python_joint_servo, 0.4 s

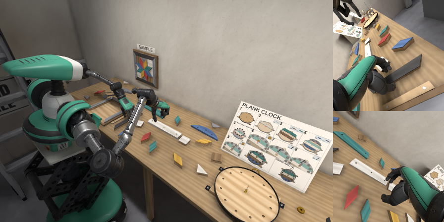R joints 124 107 -80 124 90 -84 18, 400 -426 183, -1 0 -100, 100 -1 -1, 43, tips 15 18 124, 24 76 125, 7 76 125, -10 40 66, -21 39 59. L joints 111 20 -98 106 101 -46 -8, 395 -131 39, 0 0 -100, 2 100 0, 41, tips 15 -19 125, 24 -75 126, 7 -75 126, -10 -40 66, -22 -40 59. Torso joints 173. Base. Camera -170 -952 764, 63 53 -57, 65 -76 2
right.servo_j([2.163, 1.861, -1.403, 2.163, 1.577, -1.461, 0.313])
right.gripper.move(0.043)
right.move_thumb(0.015, 0.018, 0.124)
right.move_index(0.024, 0.076, 0.125)
right.move_middle(0.007, 0.076, 0.125)
right.move_ring(-0.010, 0.040, 0.066)
right.move_little(-0.021, 0.039, 0.059)
left.servo_j([1.936, 0.355, -1.710, 1.855, 1.765, -0.807, -0.143])
left.gripper.move(0.041)
left.move_thumb(0.015, -0.019, 0.125)
left.move_index(0.024, -0.075, 0.126)
left.move_middle(0.007, -0.075, 0.126)
left.move_ring(-0.010, -0.040, 0.066)
left.move_little(-0.022, -0.040, 0.059)
torso.move(0.173)
base.move(0.000, 0.000, 0.000)

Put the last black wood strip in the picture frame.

right.move_middle(0.006, 0.076, 0.125)
left.servo_j([1.905, 0.351, -1.732, 1.849, 1.730, -0.783, -0.145])
left.gripper.move(0.029)
left.move_thumb(0.015, -0.025, 0.125)
left.move_index(0.024, -0.068, 0.126)
left.move_middle(0.007, -0.068, 0.126)
left.move_ring(-0.010, -0.040, 0.065)
